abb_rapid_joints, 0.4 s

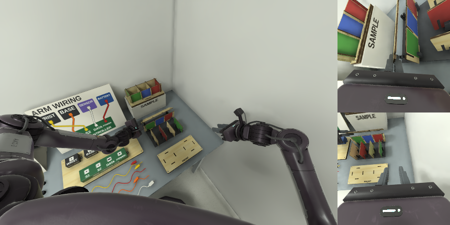R joints 6 33 -3 111 -69 -31 -129, 516 -162 211, 51 49 -71, 69 -72 0, 29. L joints 60 57 -122 91 34 -29 -154, 564 285 77, 87 -10 -48, -47 -45 -76, 3. Torso joints 823. Base. Head 11 50. Camera 131 15 749, 63 12 -77, 19 -98 0
T_ROB_R: MoveAbsJ [6.4,33.5,-3.4,111.4,-68.6,-30.8,-128.9], vmax, fine, tool0;
T_ROB_R: g_MoveTo 28.8;
T_ROB_L: MoveAbsJ [60.1,56.9,-122.2,91.2,33.7,-28.5,-154.3], vmax, fine, tool0;
T_ROB_L: g_MoveTo 3.4;
Set_torso [823.1];
Set_base [0.0,0.0,0.0];
Set_head [10.9,50.1];

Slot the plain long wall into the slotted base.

T_ROB_R: MoveAbsJ [6.5,33.5,-3.4,111.3,-68.6,-30.8,-128.9], vmax, fine, tool0;
T_ROB_L: MoveAbsJ [68.5,65.9,-116.8,100.1,9.5,-21.3,-138.2], vmax, fine, tool0;
T_ROB_L: g_MoveTo 0.0;
Set_head [10.8,50.2];
